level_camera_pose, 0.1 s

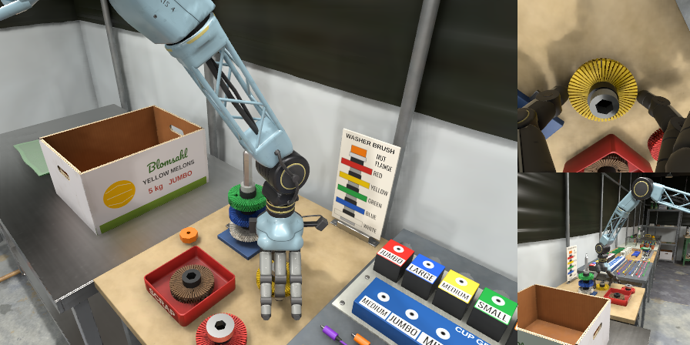R 46 635 610, 0 100 -3, 1 -3 -100, 97, tips 0 -62 176, 30 125 157, 0 58 178, -30 124 157. Camera 664, 0 51 86, 100 0 0
R512659402500600497501497400097t500500500i500500500m500500500r500500500

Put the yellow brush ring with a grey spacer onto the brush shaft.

R511660403500600497501497400078t500507500m500495500r500499500
